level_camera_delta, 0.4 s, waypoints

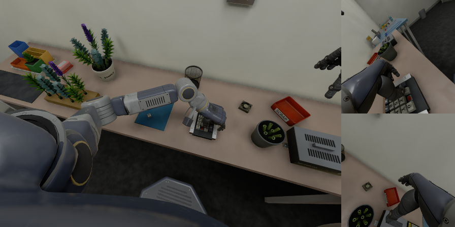R 444 305 302, 0 100 0, 30 0 95, 96, tips 15 -12 123, 21 106 124, 4 106 125, -13 107 122, -28 104 102. L 183 567 272, 14 99 -4, -95 14 27, 20, tips 15 -23 124, 15 -73 126, 6 -43 74, -10 -41 66, -21 -39 59. Base. Head 17 59. Camera 1469, 0 85 52, 100 0 0

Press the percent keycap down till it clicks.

R503501502500500500500 L470477509500513500491t500495500i500506499m500500500r500500500l500500500 B500500500 E500500
